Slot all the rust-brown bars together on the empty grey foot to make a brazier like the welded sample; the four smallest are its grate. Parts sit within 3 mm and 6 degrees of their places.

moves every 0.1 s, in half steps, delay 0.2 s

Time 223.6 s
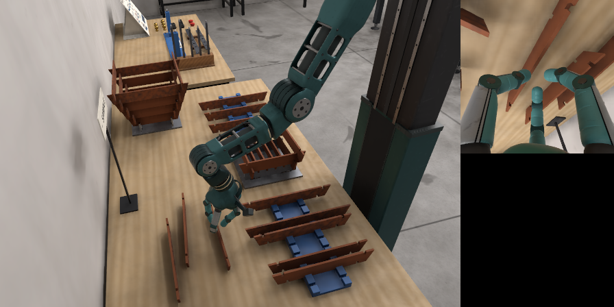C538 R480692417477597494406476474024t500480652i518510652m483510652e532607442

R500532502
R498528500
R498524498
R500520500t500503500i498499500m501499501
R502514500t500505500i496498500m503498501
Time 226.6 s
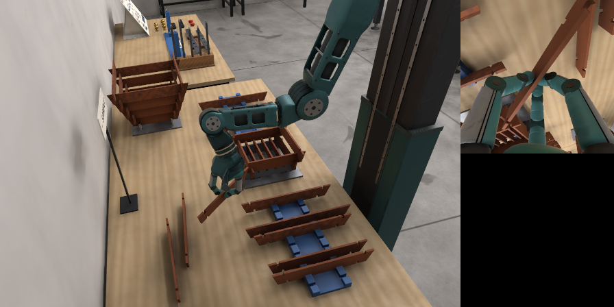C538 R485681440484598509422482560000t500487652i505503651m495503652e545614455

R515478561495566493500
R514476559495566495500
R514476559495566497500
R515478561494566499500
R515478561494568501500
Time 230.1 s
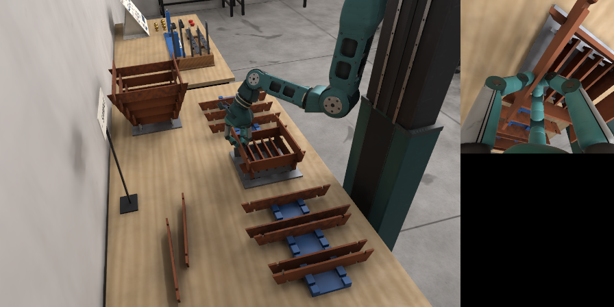C538 R500680497502600501596497526000t500487652i505503651m495503652e569619462

R498506500
R500506502500500500500
hold
R500500500
hold
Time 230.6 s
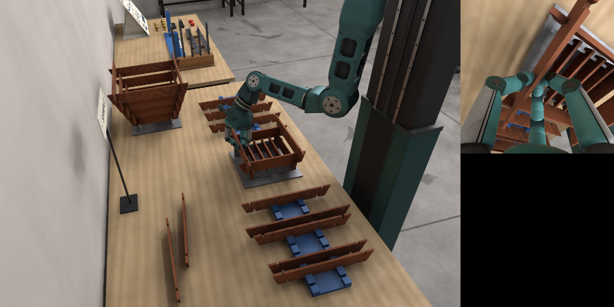C538 R500682497503600500596497526000t500487652i505503651m495503652e568619463

hold
R500502500t500514493i484491489m517490488
Rt500501500i499500500m501500500
Rt500499500i501500500m499500500
Rt500499500i501501500m499501500
Rt500499499i501501499m499501499
Rt500498499i502501499m498501499
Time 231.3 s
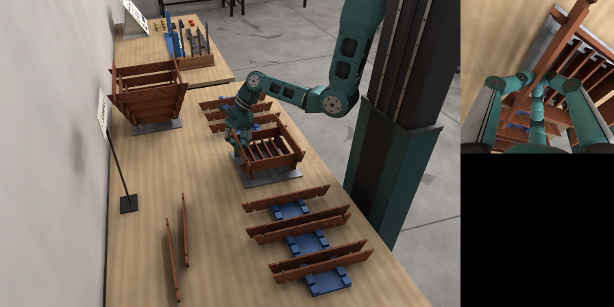C538 R500682497503600501596497526004t500485653i507504652m493504653e568618463

Rt500493499i509505500m490506499
Rt500492500i511506501m488507500
Rt500496500i508505501m491505500
Rt500501500i503502501m497502501
Rt500504500
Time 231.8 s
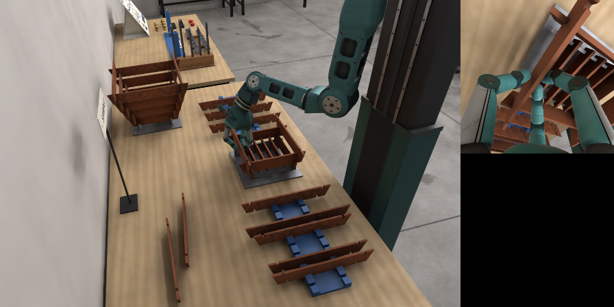C538 R500682497503600500596497526020t500478652i514508652m486508652e568619463

hold
hold
hold
hold
R500472498500498500500t500498500i502501500m498501500
R497448492500492498500
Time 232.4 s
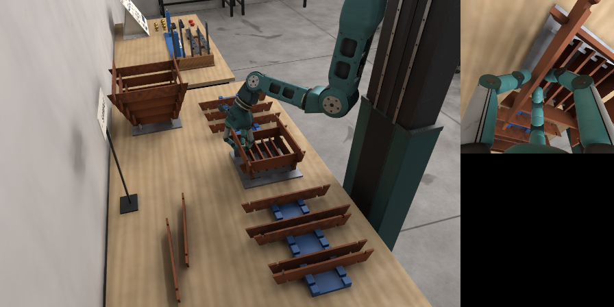C538 R500682497503600500596497526023t500480652i517510653m483510653e568619463

R482454472501466496500t500498500
R467470448503440492500
R459486435507426489500
R458498431507422491500
R458502429507420493500
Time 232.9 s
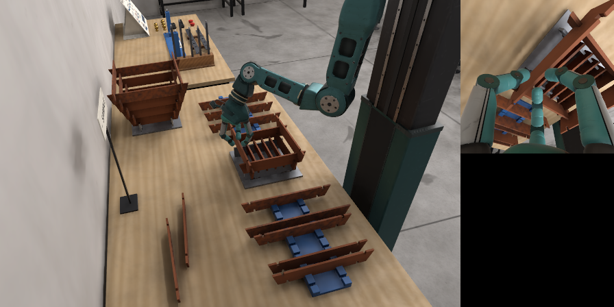C538 R496673491506600503587494549027t500478652i519511653m481511653e565618464

R458504429509420493500
R458504431509420495500
R460504431510420497500
R460506431510420499500
R460506431510422499500
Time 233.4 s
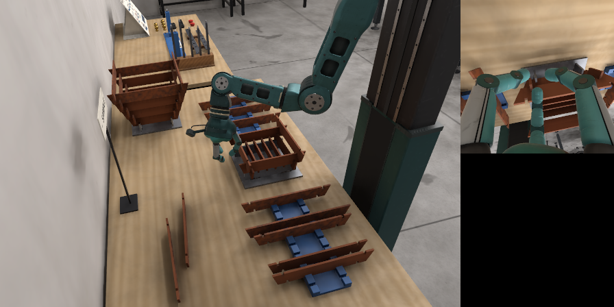C538 R484673472505598518529482594028t500478652i519511653m481511653e551616465

R460506431510422501500
R460506431509420505500
R462504433509420507500
R462504433509420507500
R460506433507420507500
